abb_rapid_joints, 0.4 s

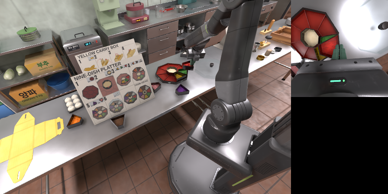R joints 37 28 101 -7 35 19, 391 -349 113, 18 -22 -96, -77 -64 0, 2. Torso joints 421. Base. Camera 95 496 670, 47 -51 -72, -78 -63 -7
MoveAbsJ [36.9,27.8,100.9,-6.9,35.0,18.6], vmax, fine, tool0;
g_MoveTo 1.9;
Set_torso [420.8];
Set_base [0.0,0.0,0.0];

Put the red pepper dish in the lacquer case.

MoveAbsJ [39.2,35.0,87.7,5.9,40.6,-17.4], vmax, fine, tool0;
g_MoveTo 0.0;
Set_base [-0.1,0.1,0.0];
